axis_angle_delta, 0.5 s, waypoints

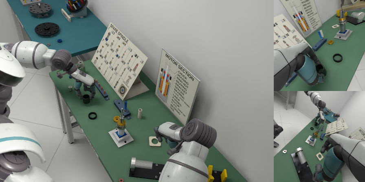R 640 -286 218, 0 1 -100, 4 100 1, 27, tips 24 25 133, 25 91 135, 9 54 93. L 538 277 57, -9 -15 -98, -87 49 0, 19, tips 21 -29 153, 23 -83 155, 9 -54 80. Base. Camera 162 -707 1143, 42 57 -70, 84 -54 7

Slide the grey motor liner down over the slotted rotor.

right position: 0.0 0.0 0.0; rotation: 0.01 0.76 -0.65 0.1; gripper: 2.8; thumb: 0.0 0.0 0.0; index: 0.0 0.0 0.1; middle: 0.0 0.0 0.0
left position: 1.7 -8.7 9.3; rotation: 0.00 -0.02 -1.00 5.1; gripper: 0.5; thumb: 0.2 -1.4 -0.3; index: 0.2 1.4 -0.3; middle: 0.0 -0.1 -0.2
base: 0.0 0.0 0.0
